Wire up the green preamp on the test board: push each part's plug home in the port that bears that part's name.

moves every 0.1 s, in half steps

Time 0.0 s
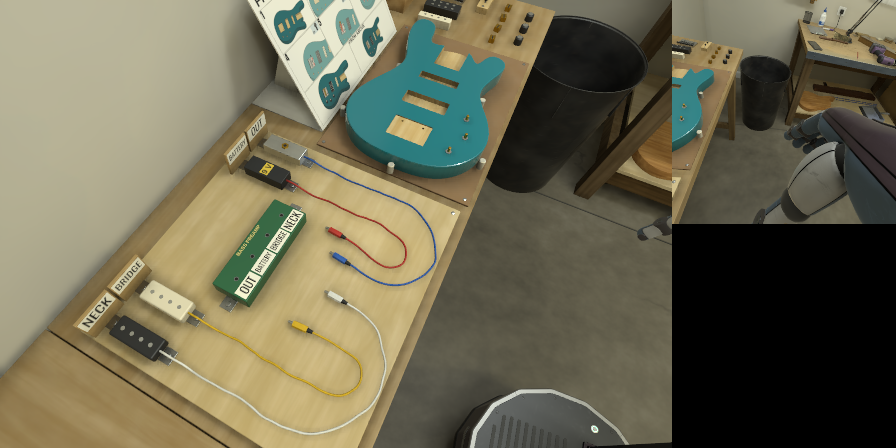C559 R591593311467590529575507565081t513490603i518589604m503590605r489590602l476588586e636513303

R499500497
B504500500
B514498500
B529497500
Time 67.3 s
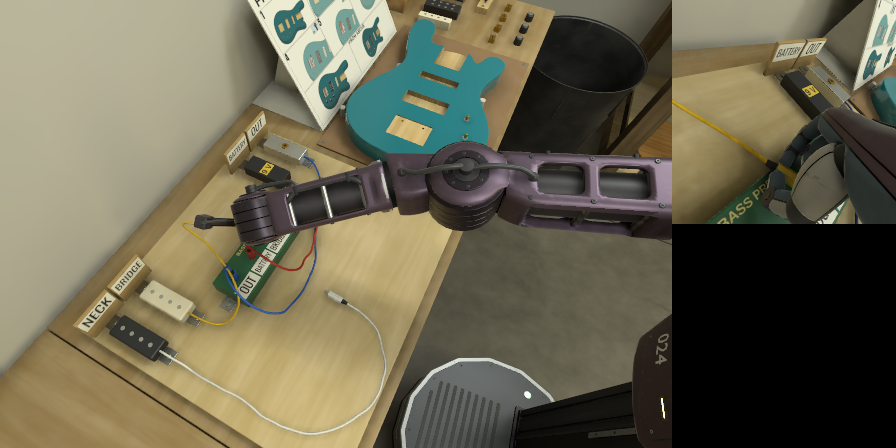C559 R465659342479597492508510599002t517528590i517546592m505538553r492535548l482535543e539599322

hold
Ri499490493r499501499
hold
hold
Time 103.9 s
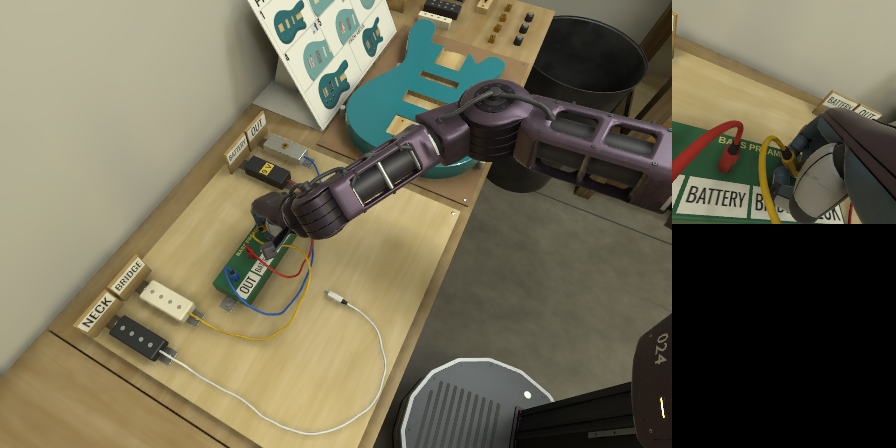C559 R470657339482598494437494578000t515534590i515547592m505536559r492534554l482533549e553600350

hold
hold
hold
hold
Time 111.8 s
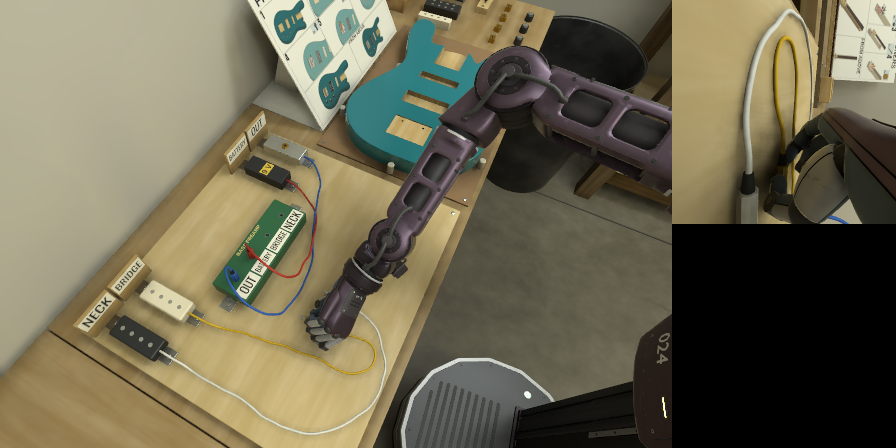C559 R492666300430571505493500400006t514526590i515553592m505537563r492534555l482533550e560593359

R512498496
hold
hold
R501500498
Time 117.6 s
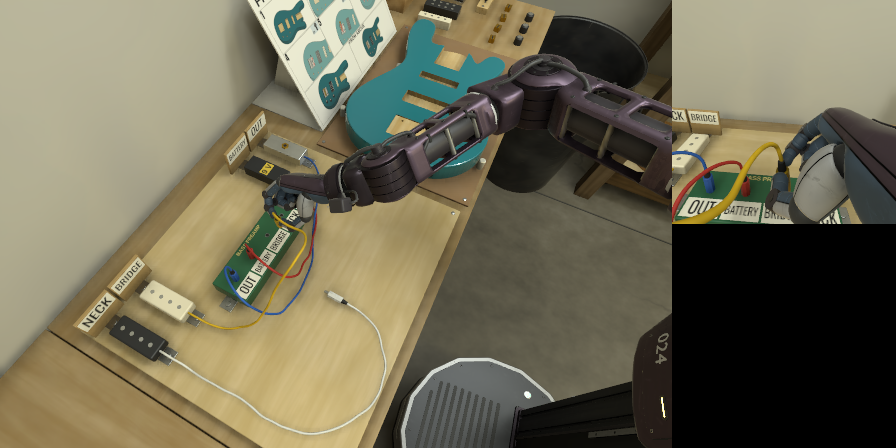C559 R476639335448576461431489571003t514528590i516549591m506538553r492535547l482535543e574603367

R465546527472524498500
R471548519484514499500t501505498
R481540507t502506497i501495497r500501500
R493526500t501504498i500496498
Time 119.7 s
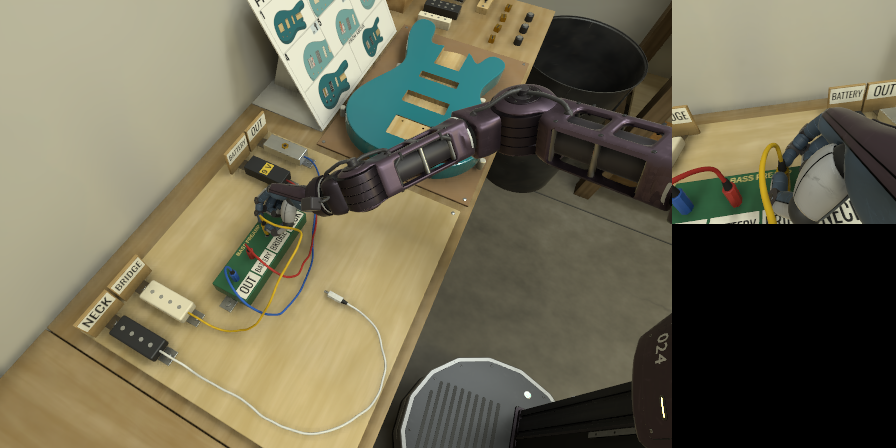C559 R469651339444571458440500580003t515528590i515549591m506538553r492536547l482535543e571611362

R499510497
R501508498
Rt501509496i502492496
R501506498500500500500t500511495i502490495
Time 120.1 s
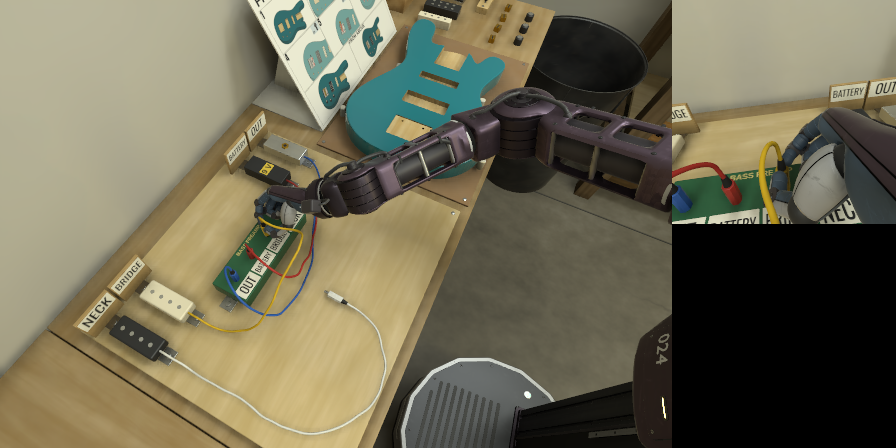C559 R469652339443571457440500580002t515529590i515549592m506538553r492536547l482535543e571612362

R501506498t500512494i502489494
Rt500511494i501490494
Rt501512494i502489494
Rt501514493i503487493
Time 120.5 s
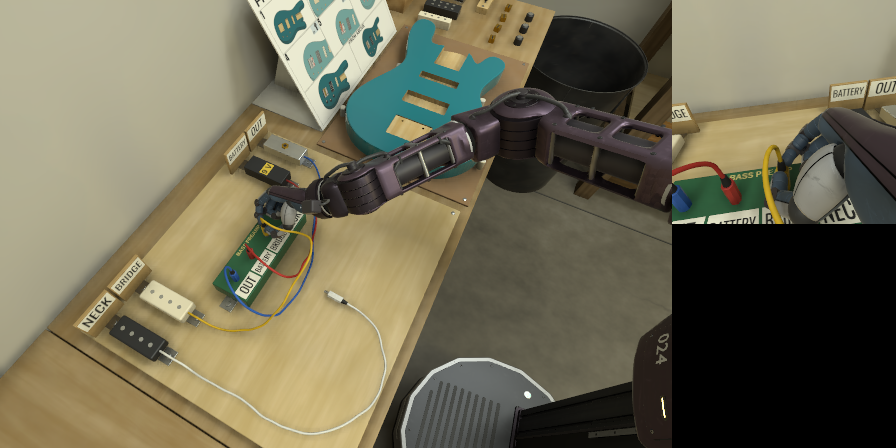C559 R469652339443570457440500580002t515529590i515549592m506538553r492536547l482535543e571612362

Ri503487492
Rt501514492
Rt501516491i503485490
hold
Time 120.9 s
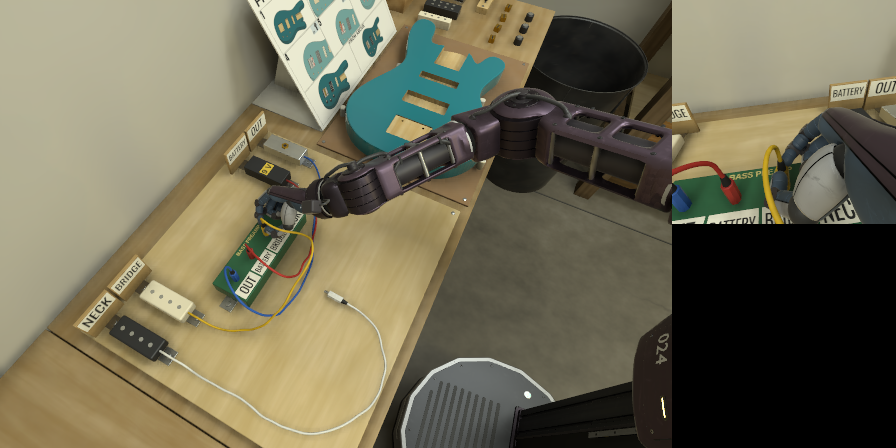C559 R469653339443570457440500580002t515529590i515549592m506538553r492536547l482535543e571612362

hold
Ri503484490
R501506498
hold
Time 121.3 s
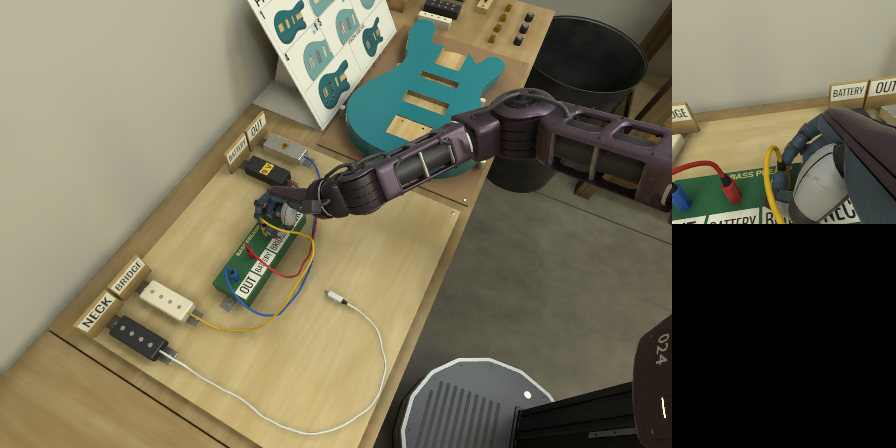C559 R469653339443570457440500580002t515529590i515549592m506538553r492536547l482535543e571612362

R502508497
hold
hold
hold
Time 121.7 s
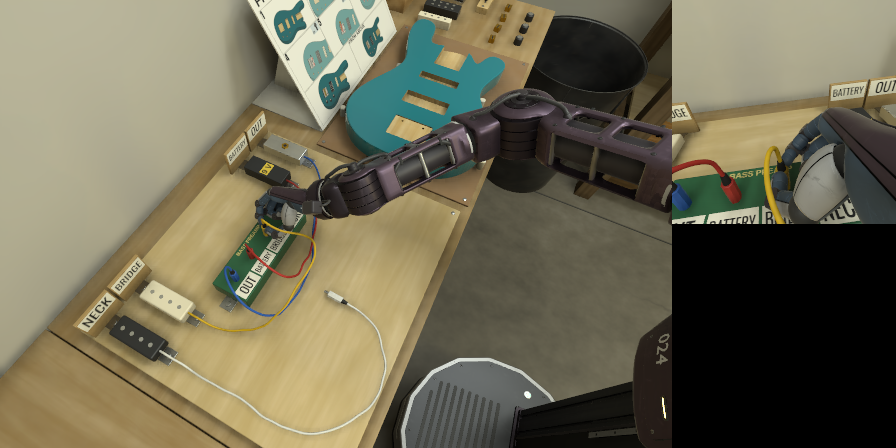C559 R469653339443570457440499580002t515529590i515549592m506538553r492536547l482535543e571612362

hold
hold
R499510497
hold
R502512497
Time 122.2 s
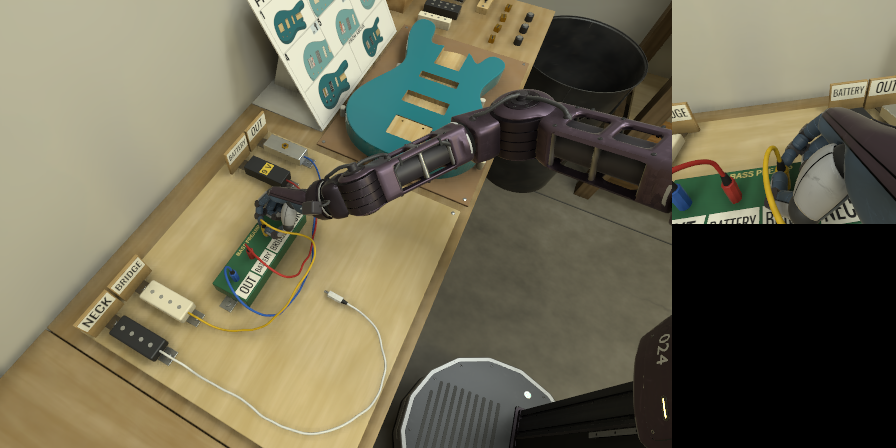C559 R469653338443570457440499580002t515529590i515549592m506538553r492536547l482535543e571612361

hold
R501510498
hold
hold
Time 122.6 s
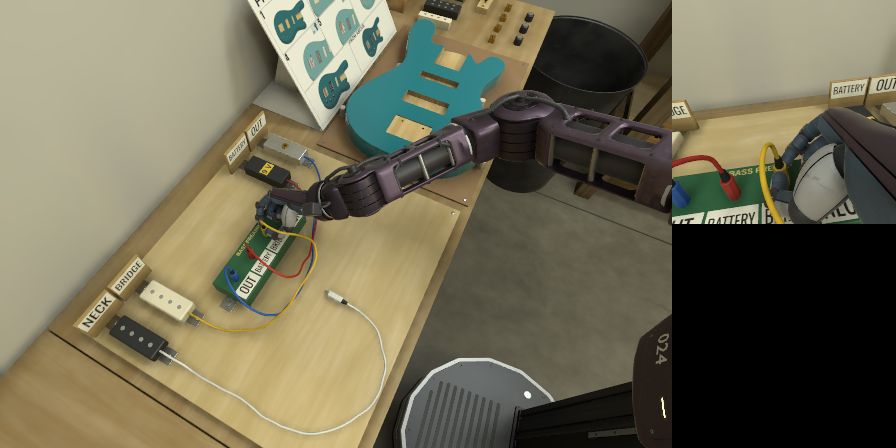C559 R469654338443570457440500580002t515529590i515549592m506538553r492536547l482535543e571613361

hold
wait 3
R501500498
R501498498e498490503
hold
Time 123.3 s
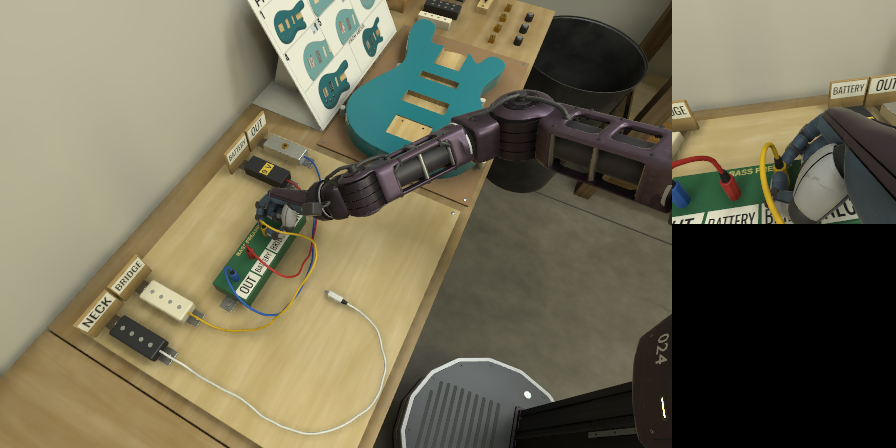C559 R469654338443571457440500580002t515529590i515549592m506538553r492536547l482535543e571612362

hold
hold
hold
hold
hold
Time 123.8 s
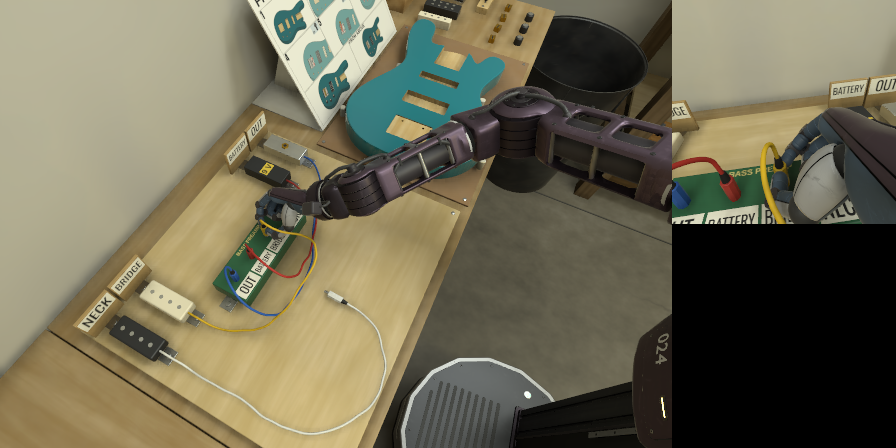C559 R469653338443571457440500580002t515529590i515549592m506538553r492536547l482535543e571612362

hold
Rt501519488i504482486
R501502498t502523485i505479483
R503502499i505478482
R503504499t503524484i505478481
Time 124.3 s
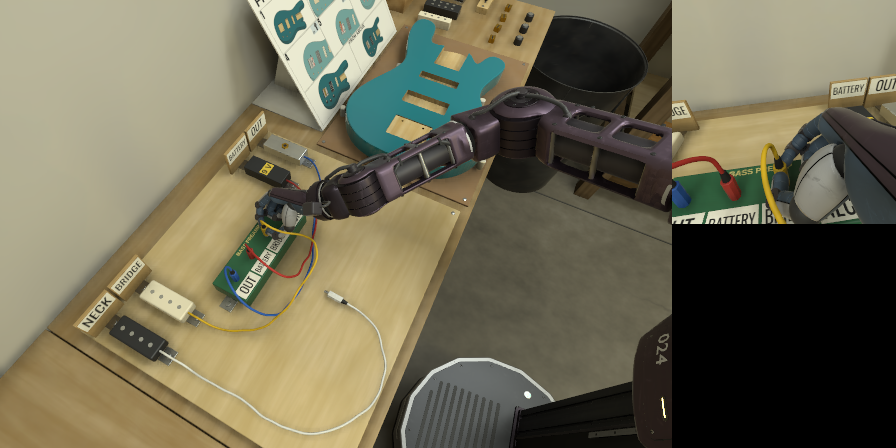C559 R469653338443571457440500580002t514529591i516549592m506538553r492536547l482535543e571612362

hold
R501506498
hold
hold
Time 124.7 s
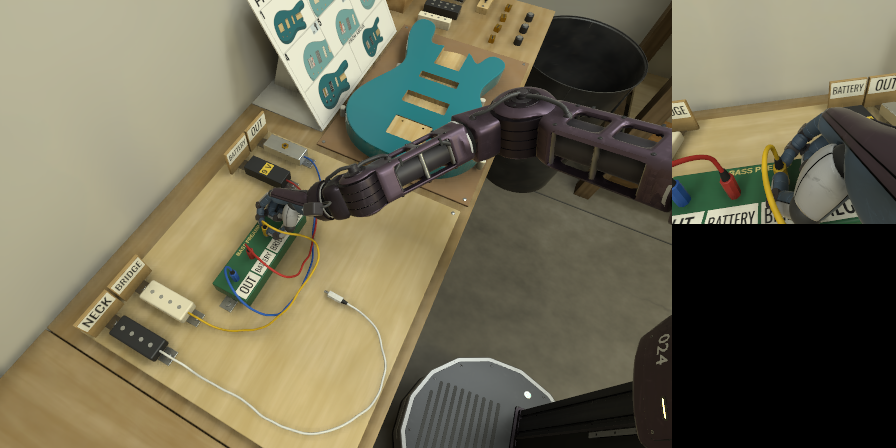C559 R470654338443570457440500580002t514529591i516549592m506538553r492536547l482535543e571612362

R500506500
hold
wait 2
R500508500
R500510500
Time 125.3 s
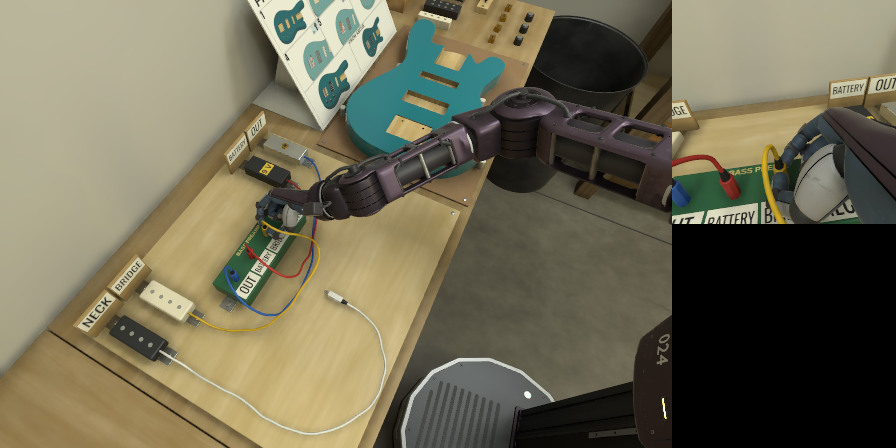C559 R469654338443570457439500580002t514529591i516549592m506538553r492536547l482535543e571612362

hold
R500510500
hold
R500512500
hold
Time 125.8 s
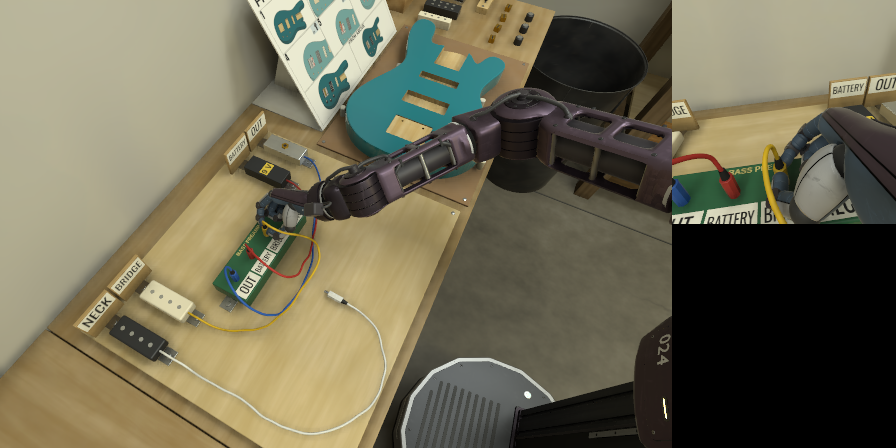C559 R470654338443570457439499580002t514529591i516549592m506538553r492536547l482535543e571612362

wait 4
R500512500
hold
hold
R500514500
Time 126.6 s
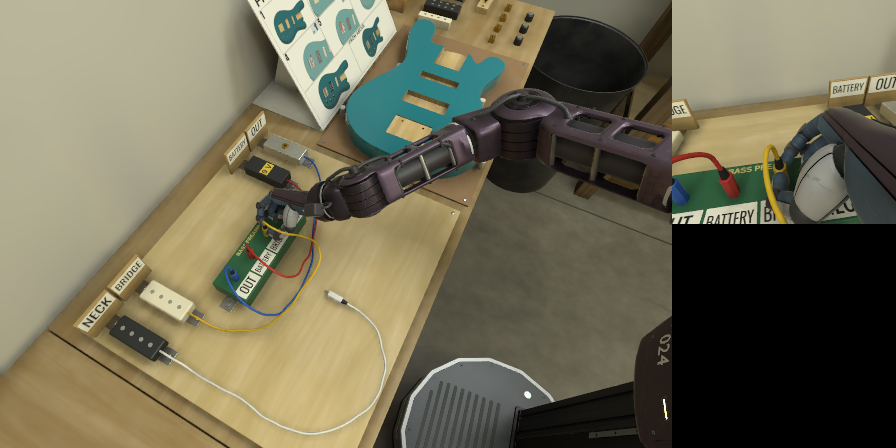C559 R470654338443570457439499580002t514529591i516549592m506538553r492536547l482535543e571612362

hold
hold
hold
R498508499t505525482i505480485
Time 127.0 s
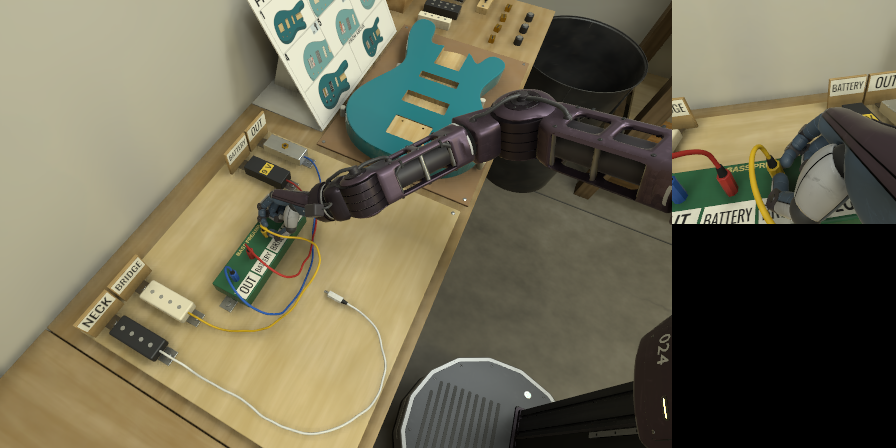C559 R470655339443570457439500580001t513529591i516547590m506538553r492536547l482535543e571613362

hold
hold
hold
R498504499
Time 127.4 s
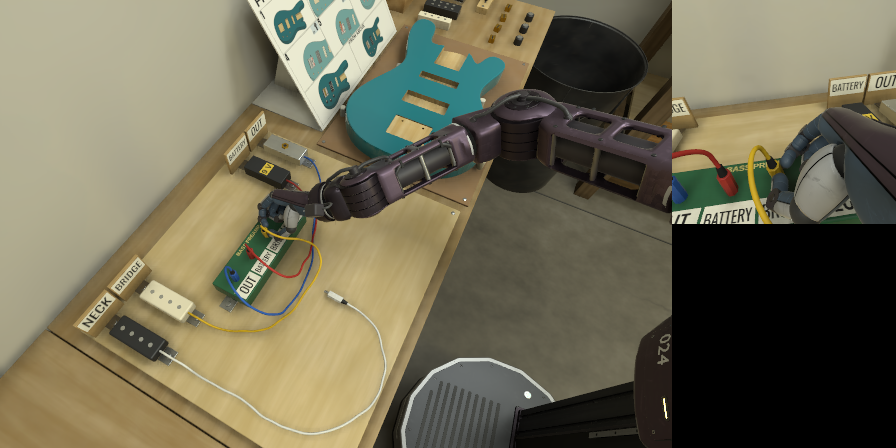C559 R470655339443570457439500580001t513529592i516547590m506538553r492536547l482535543e571613362

R498500499t505525481i504481487
hold
R498500499t504520486i504485490
Rt501508496i501494497
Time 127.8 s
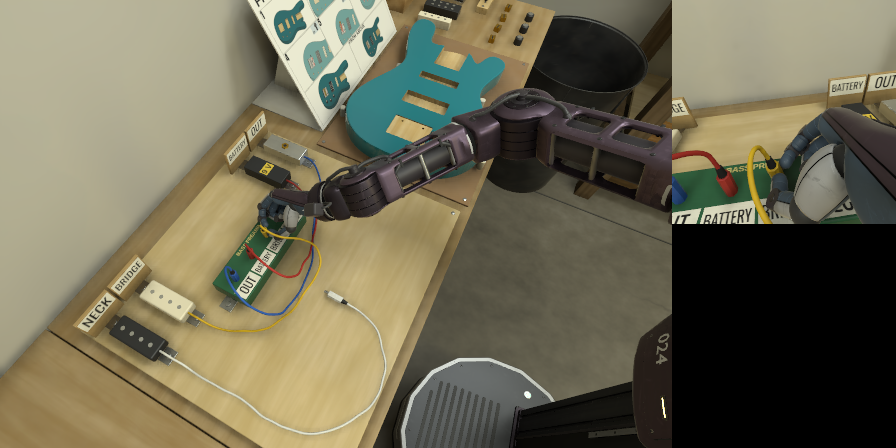C559 R470655339444571457440500580001t513528592i516546590m506538553r492536547l482535543e571612362

Rt500499500i500501500
R499500497t500497500i500503500
Rt500494500i499506500
Rt500491499i498510500m500499504r500498502l500500502
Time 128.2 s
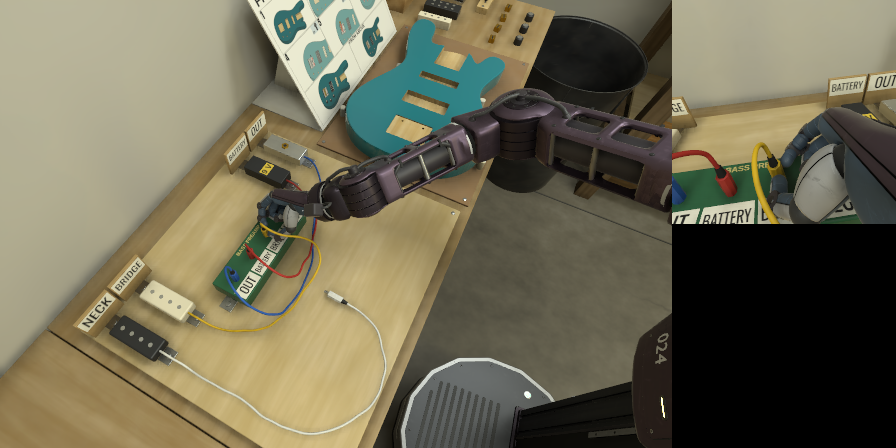C559 R470655339444571457440500580005t513526592i516549590m506538553r492536547l482535543e571612362

Rt501495499i499508501m500500505r500498503l500499503
Rm500500505r500498506l501498505
Rt501501499m500500505l500498504
Rl500500503
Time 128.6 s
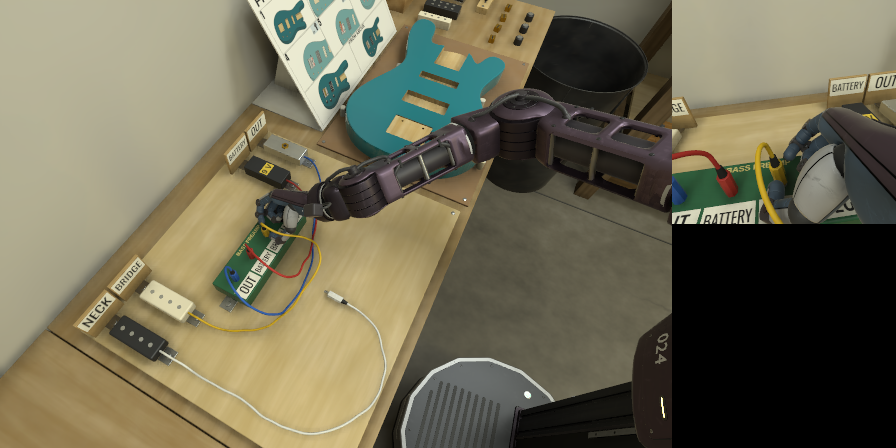C559 R470655339444571457440500580013t514521591i515557591m506538559r492534553l482533547e571612362

Rm500499503r500500502l500500501
Rm500499502r500500502l500500501
hold
Rl500500501
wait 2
R508498503
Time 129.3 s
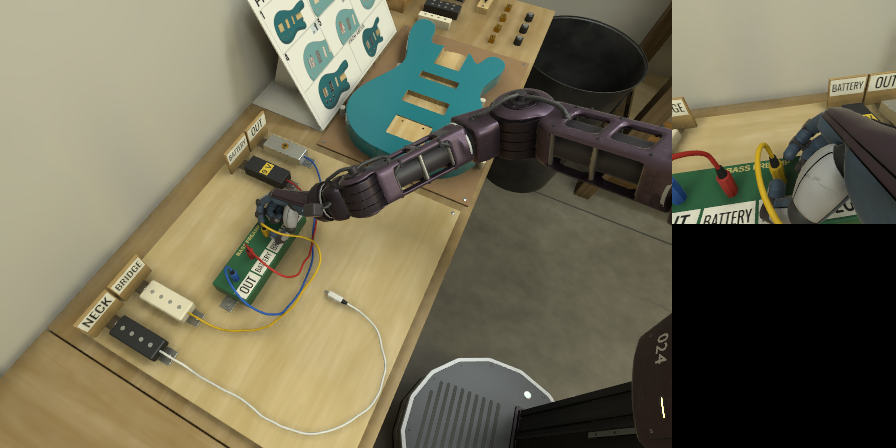C559 R470655339444571457440500580012t515522590i515557591m506536562r492534555l482533550e571612362

R513498509
R518496517
R516494523
R507492529
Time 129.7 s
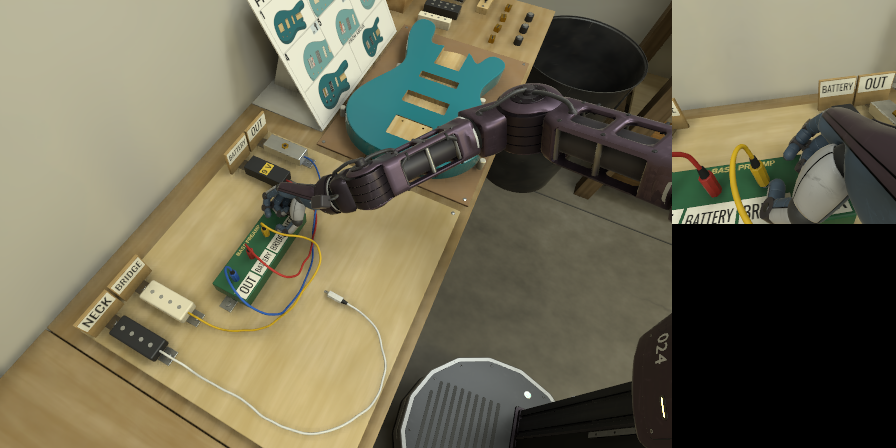C559 R473654343444571457440500580012t515522590i515557591m506536562r492534555l482533550e574612364

R496490531
R489490527
R488492518
R492496509
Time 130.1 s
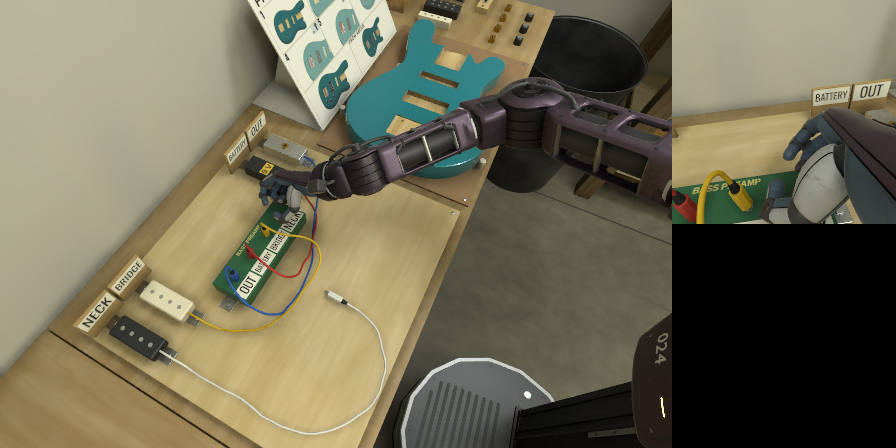C559 R470653348444571457440500580012t515522590i515557591m506536562r492534555l482533550e574610365

hold
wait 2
Rt500500501i500501502m500500501
Rt500495507i499508509m499501510
Rt500483513i501520513m498512529
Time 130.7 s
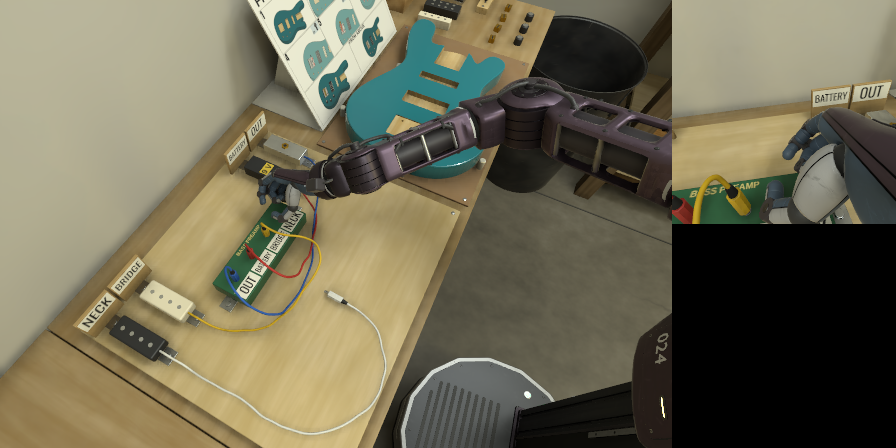C559 R470653348444571457440500580017t515519594i514562597m505536568r492534555l482533550e574610365

Rt501474512i502525511m499531539
Rt498473506i504523504m500549532
Ri505513500m501537516
Ri504506499m501526503
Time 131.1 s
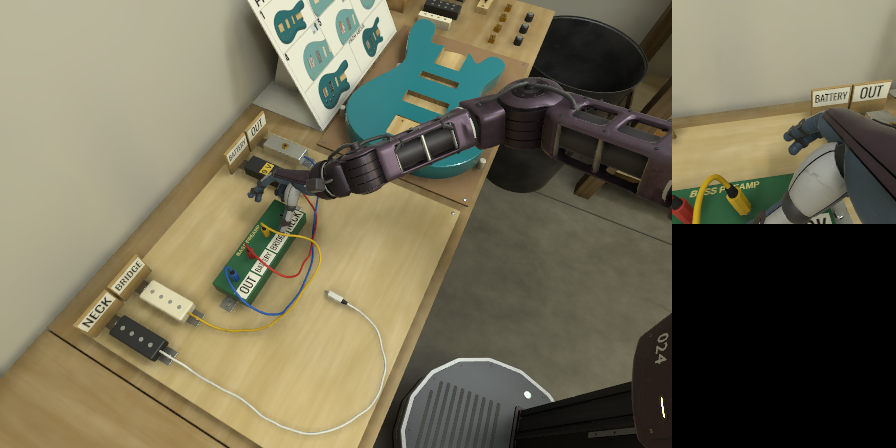C559 R470653348444571457440500580081t513491603i518588604m505581606r492534555l482533550e574610365

Rm501512500
Rm501507499
hold
Rt500507501i500495501m500496499
R500498493m500495500
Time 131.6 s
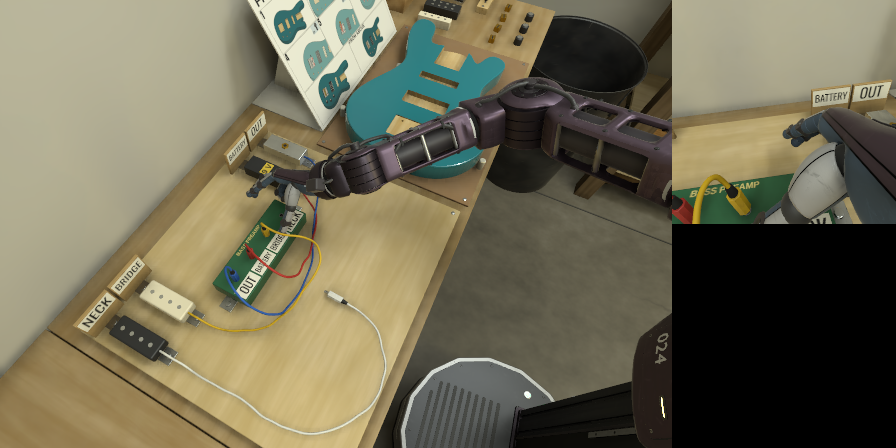C559 R470653348444571457440500580081t513491603i520588605m506589605r492534555l482533550e574610365

R499498487t500509501i500494501m500494500
R498498484i500495500m500494500
R497498483501500498500t500506500i500495500m500494500
R494498484502500497500i500496500m500494500
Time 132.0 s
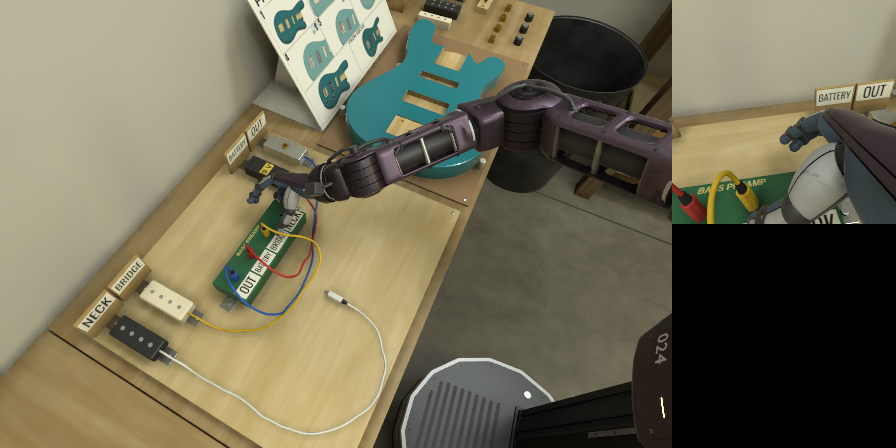C559 R470653346444571458440500580068t513500604i520580605m505581605r492534555l482533550e573610364

R493498481505500496500t500506500i500495500m500494500
R493496481507500493500i500495500m500495500
R495496482509500490500t500506500m500495500e480480494
R496494485509500487500i500496500m500495500
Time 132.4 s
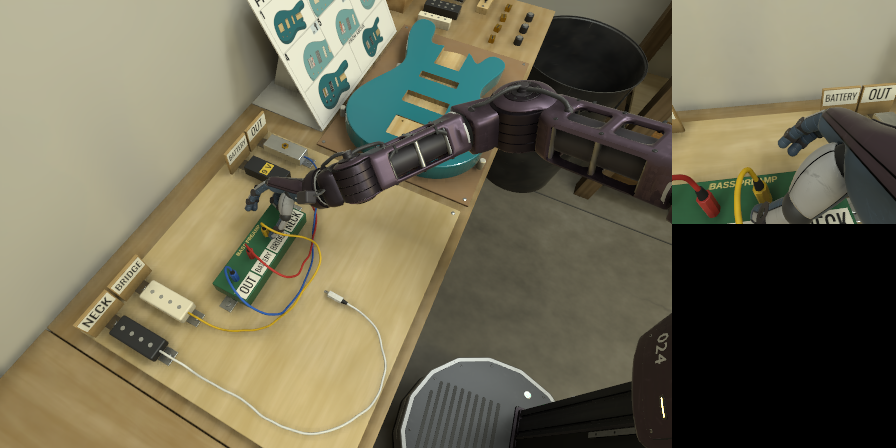C559 R468653343447575461440499580056t513506604i520575605m505574605r492534555l482533550e569609362

R497492486510500485500t500505500i500495500m500495500
R501490488514500483500t500505500m500495500
R503490488515500481500t500505500i500495500m500495500
R503490488515500481500t500504500i500495500m500495500
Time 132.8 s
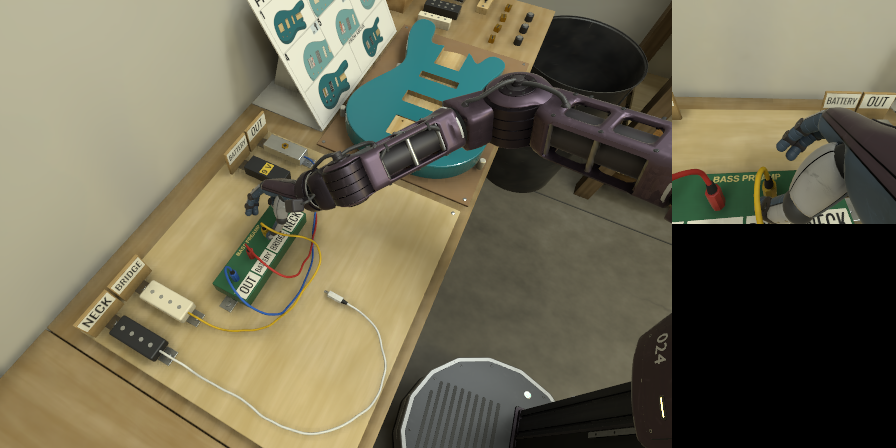C559 R469652341456584467440499580045t513512604i520570605m505568605r492534555l482533550e565604361

R502490489513500480500t500504500i500490500m500495500
R502492489513500480500t500503500i500495500m500495500
R502490489515500481500t500504500i500495500m500495500
R503490488515500481500i500495500m500495500
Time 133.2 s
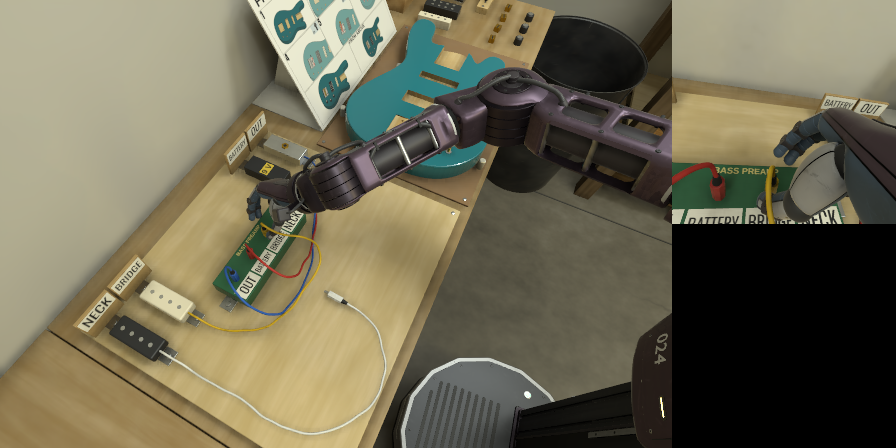C559 R469650340467591475440500580034t513516604i520562605m505562605r492534555l482533550e560600358

R502490489514500483500t500509500i500495500m500496500
R504492491511500483500t500504500i500494500m500496500
R504492491511500488500t500504500i500494500m500496500
R503494492507500490500t500504500i500494500m500496500
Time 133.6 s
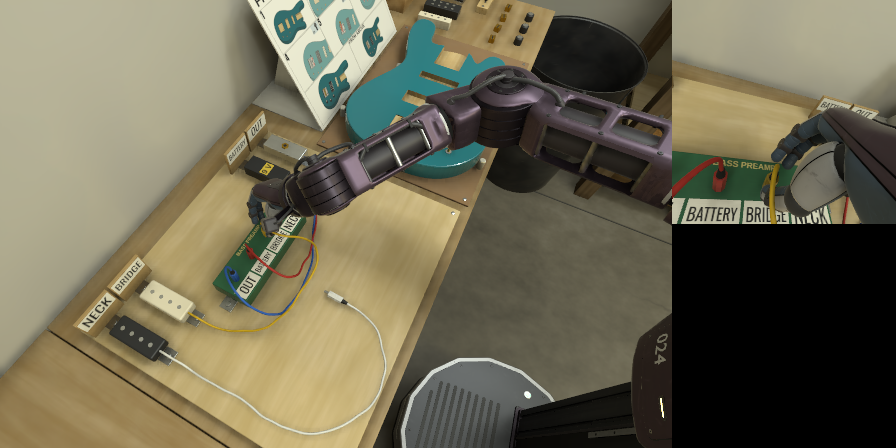C559 R470649339477596483440500580022t513522604i520555606m505557605r492534555l482533550e556597355

R501496496504500493500i500494500m500496500
Rt500504500i500494500m500496500
R501498498503500499500t500504500i500494500m500496500
Rt500504500i500494500m500495500
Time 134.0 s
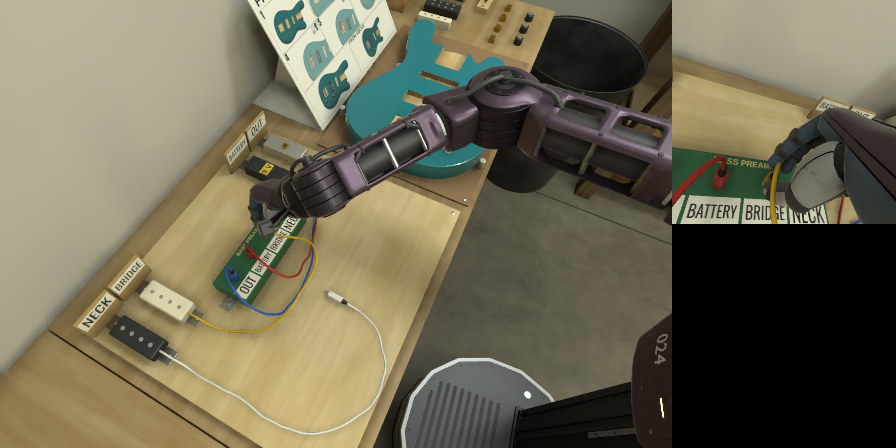C559 R470649339480597485439500580012t513526604i520548606m505552605r492534555l482533550e555597353

Rt500504500i500494499m500495500
Rt500505500i500494499m500495500
Rt500505500i500494499m500495500
Rt500500499i500499500m500495500
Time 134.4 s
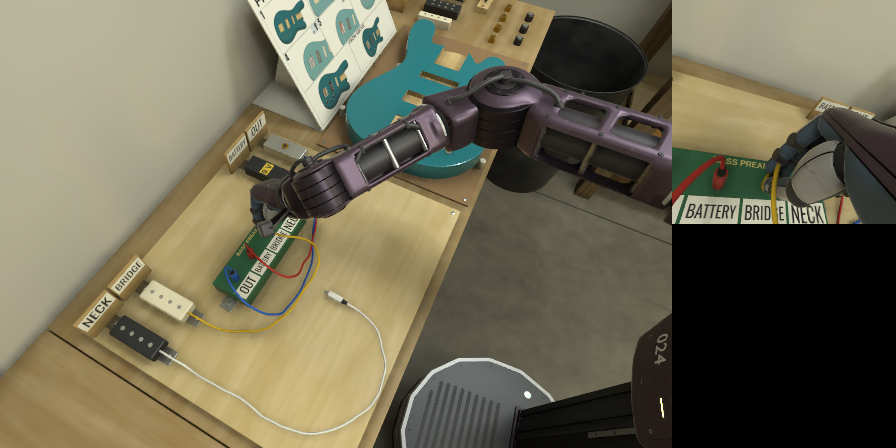C559 R470649339480597486439499580003t513529605i521543606m505547605r492534555l482533550e555597353

Rt500499500m500495500
Rt500505499i499497499m500499499
Rt501512497i499496498m500498498r500500499l501500499
Rt502517495i498494498m499496497r500500497l501500498
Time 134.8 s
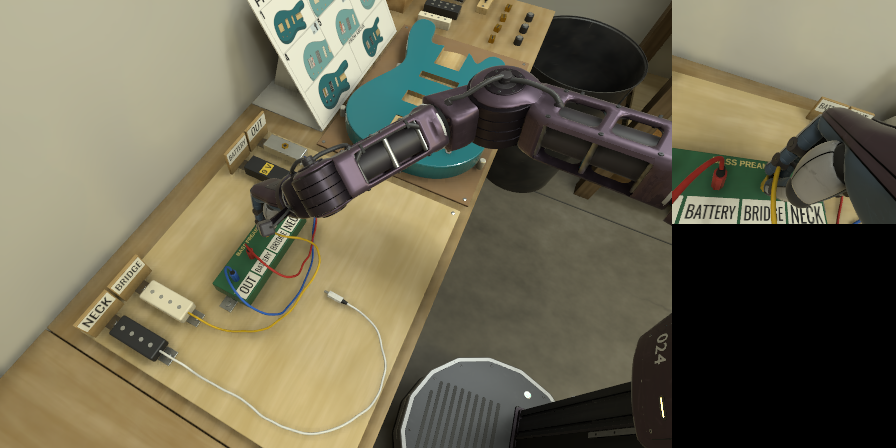C559 R470649339480597486440499580002t512529605i520541605m505545605r492534555l482533549e555597354

Rt502516495
Rl500500498
Rr500500498l500500498
Rr500500498
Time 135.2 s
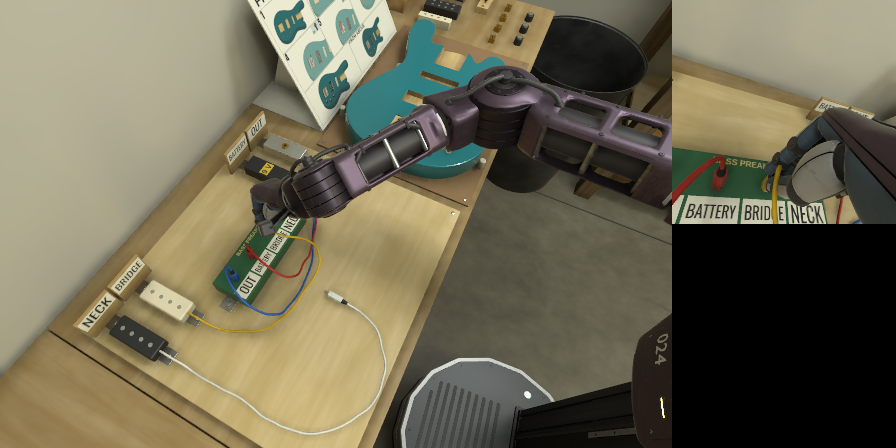C559 R470648339480597486439499580000t511530605i520541605m504545605r492534552l482533547e555597354

R499502502
R498504503r500500498l500501498
R499506502
R500510500
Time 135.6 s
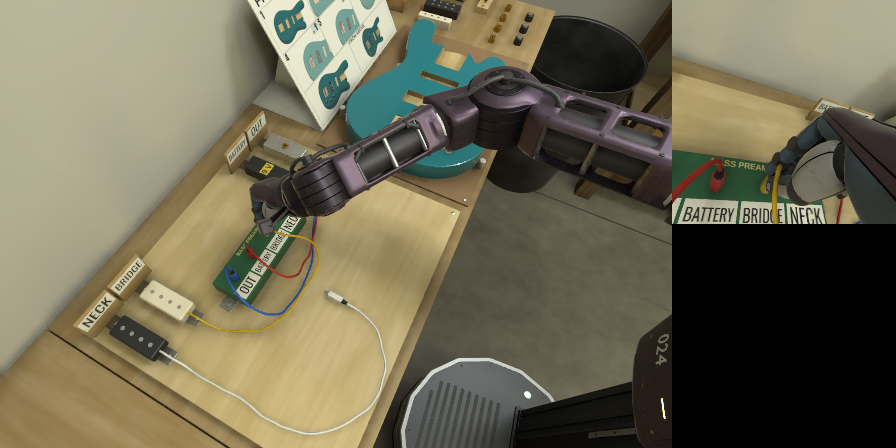C559 R470649339480597486440499580000t512531605i520541605m504545605r492534550l482534545e555597353

R500514500i498493497r500501498l500501498
R500518500
R501520498
R499522497t502511497i498495498m501496498r499501499
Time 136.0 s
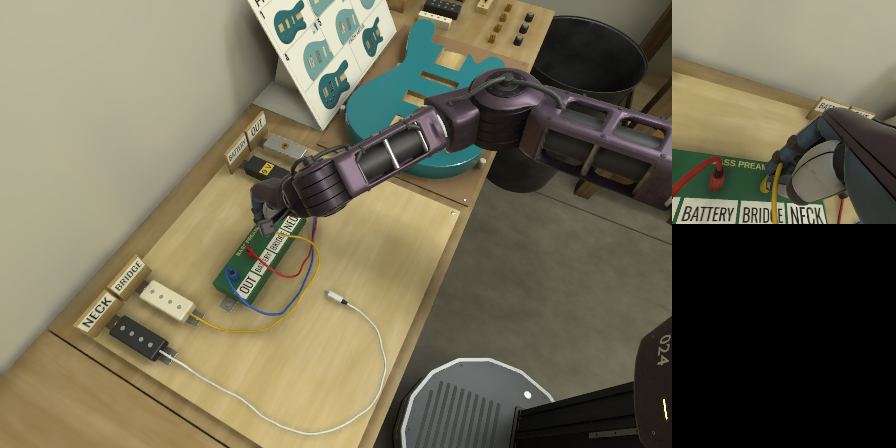C559 R470649339479597486440499580000t512532604i520542605m504545605r492534548l482535543e555597353

R498526499t501509497i498495498r499501500l500500501
R498528499
R498530499r500500502l500499502
R498532499e496504495
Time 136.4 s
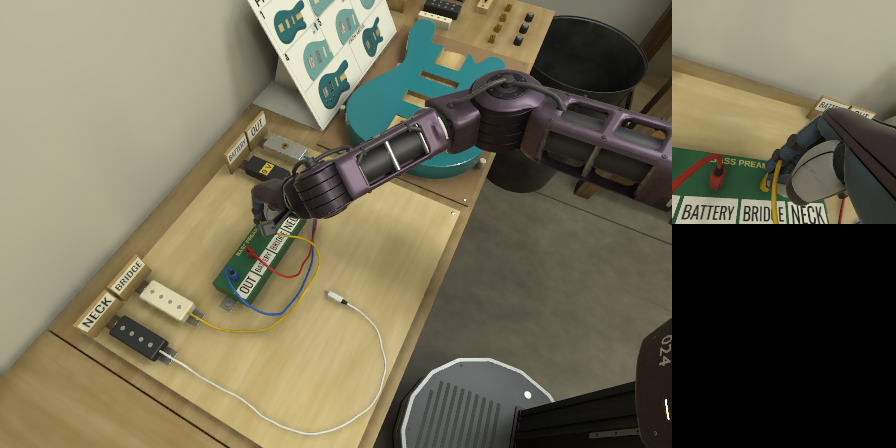C559 R470651339479597486440499580000t513532604i521544606m506547605r491535548l482535544e555598353

Re498502496
R497524498499500497500
hold
hold
hold
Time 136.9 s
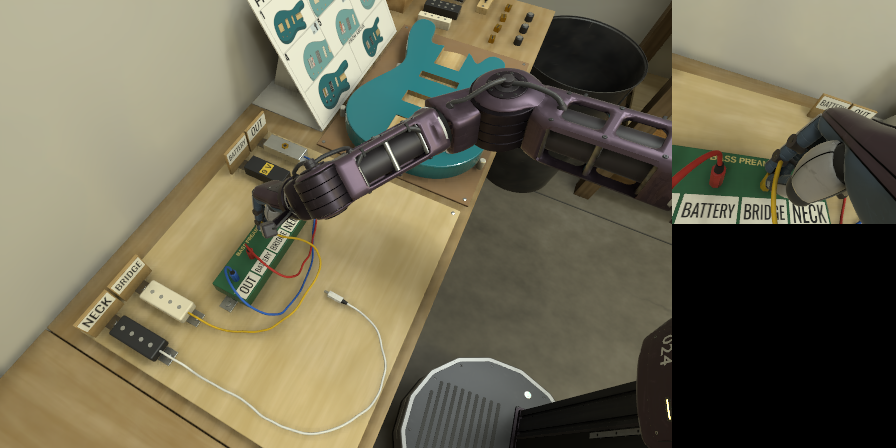C559 R470651339479597485440499580000t513532604i520543606m506546605r492535550l482534545e555597353

R497512498
R497502498
R496496499
R498492499
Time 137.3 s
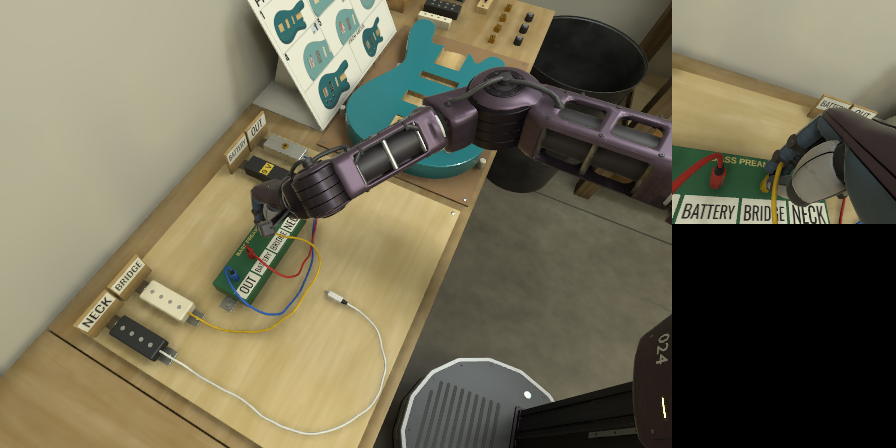C559 R470650339480597485439500580000t511531604i520543606m506546605r492535550l482534545e555597353

hold
R499494497t502511497i498493498
Rt502512496m499494497r500501499l501500499
Rt503514496i498492497m499493497r500501498
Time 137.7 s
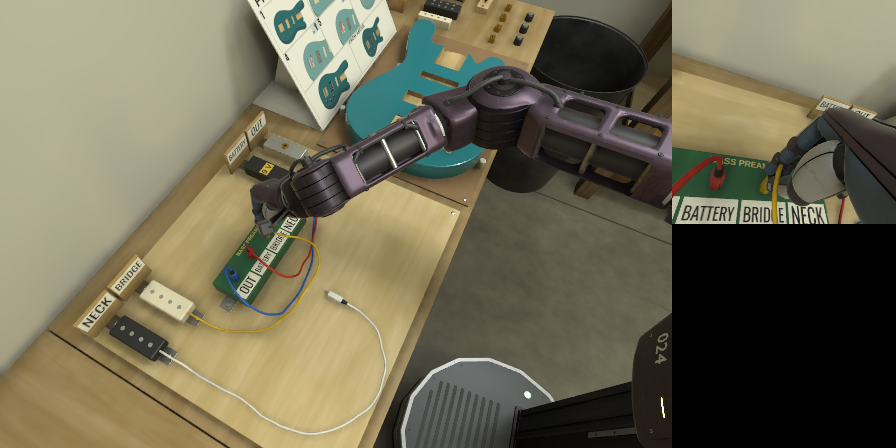C559 R470650339480597485439500580000t511531605i520541605m505546605r492536549l482534544e555597353

hold
hold
Rl500501499
hold
R501494498
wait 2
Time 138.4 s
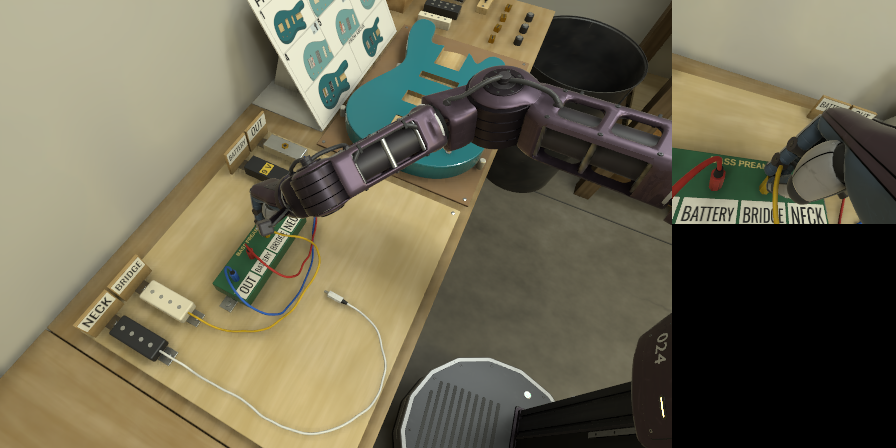C559 R470650339481597485439500580000t511531605i520540605m505546606r492536548l482535543e555597353

R502498497t503513495i498496498m499494497
Rt502504498i500504500m500501499r500499502l500500502
R502500497t502494499i501512501m500508499r500499503l501498503
R503498499t502491500i502515501m500511500r500498506l501498506
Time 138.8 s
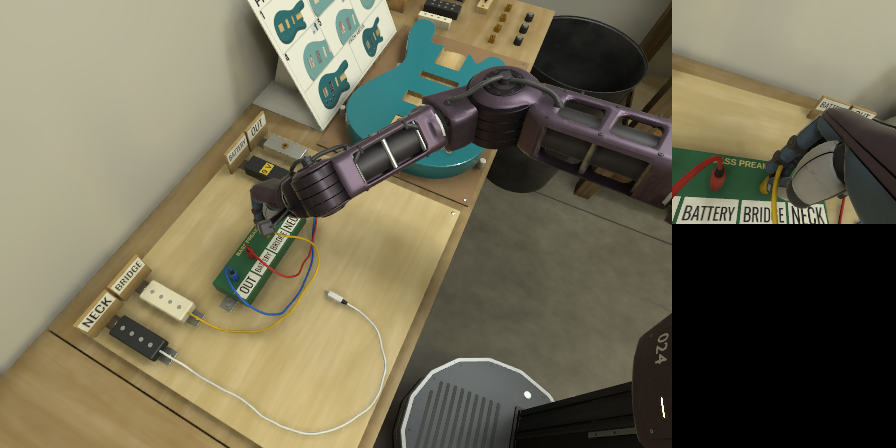C559 R470650339480597485439500580006t511529604i520546606m505549605r492535550l482534545e555597353

R508492503t502490500i500515499r500499505
R516482508t501492500i499509499
R528466509503496499500t501495500i499503500r500500502
R539452510507490500500t500499500l500500501
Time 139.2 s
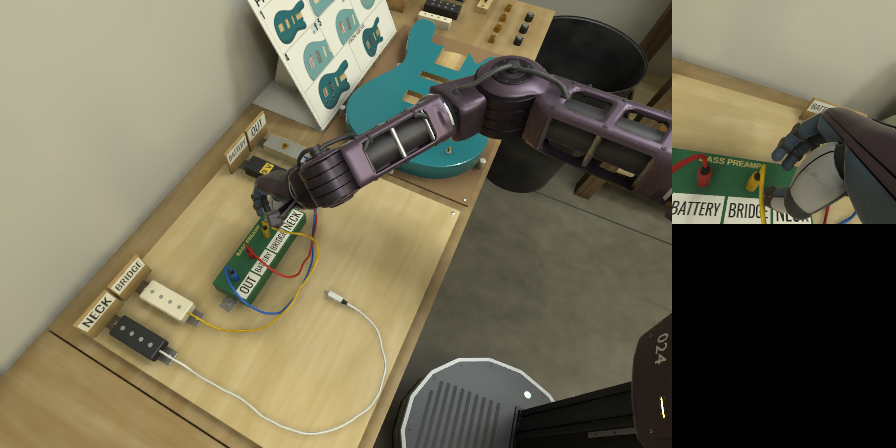C559 R473645341480597486438499579024t513520604i520557606m505557605r492534555l483533549e558595356

R548442501516476501500t500501500r500500501
R549438495526462501500t500502500
R543448490528460502500e540462534
R533460491523468501500
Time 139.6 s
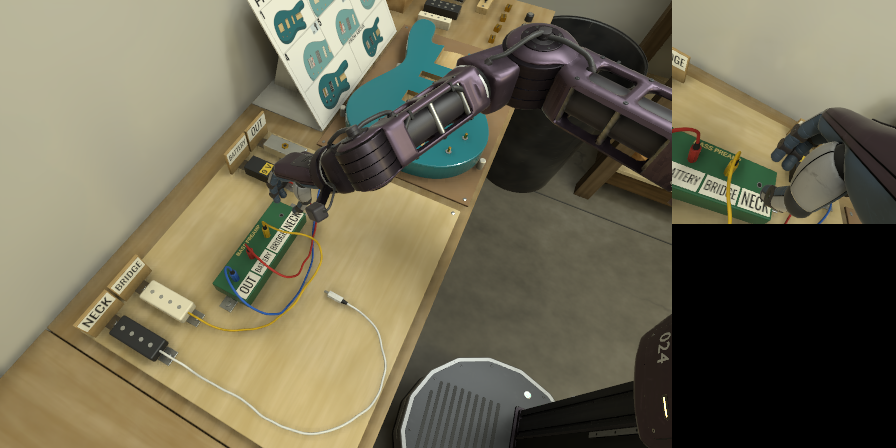C559 R482634341481598497422487562023t513521604i520556606m505557605r492534555l482533550e566589364

R517478492512482501500
R508494496
hold
hold
